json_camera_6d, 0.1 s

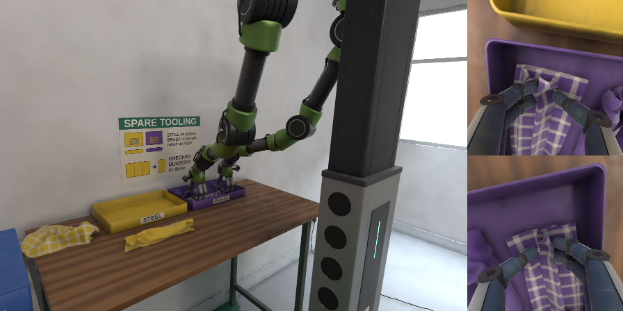R -47 183 1426, -5 97 22, 60 21 -77, 23, tips 0 -21 145, 12 19 146, -12 19 147. L -174 204 1309, -5 97 22, -70 -19 69, 22, tips 0 20 145, 12 -19 147, -12 -19 147. Base. Camera 1344, 4 -98 -21
{"right": {"position": [-0.047, 0.183, 1.426], "rotation": [0.800, -0.088, 0.593, 0.598, 0.206, -0.775], "gripper": 0.023, "thumb": [0.000, -0.021, 0.145], "index": [0.012, 0.019, 0.146], "middle": [-0.012, 0.019, 0.147]}, "left": {"position": [-0.174, 0.204, 1.309], "rotation": [-0.711, 0.120, -0.693, -0.701, -0.189, 0.687], "gripper": 0.022, "thumb": [0.000, 0.020, 0.145], "index": [0.012, -0.019, 0.147], "middle": [-0.012, -0.019, 0.147]}, "base": [0.000, 0.000, 0.000]}

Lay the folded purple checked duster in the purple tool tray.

{"right": {"position": [-0.047, 0.182, 1.424], "rotation": [0.800, -0.087, 0.594, 0.597, 0.218, -0.772], "gripper": 0.022, "thumb": [0.000, -0.020, 0.145], "index": [0.012, 0.019, 0.146], "middle": [-0.012, 0.018, 0.147]}, "left": {"position": [-0.173, 0.204, 1.309], "rotation": [-0.711, 0.120, -0.693, -0.701, -0.201, 0.685], "gripper": 0.021, "thumb": [0.000, 0.020, 0.146], "index": [0.012, -0.019, 0.146], "middle": [-0.012, -0.019, 0.147]}, "base": [0.000, 0.000, 0.000]}
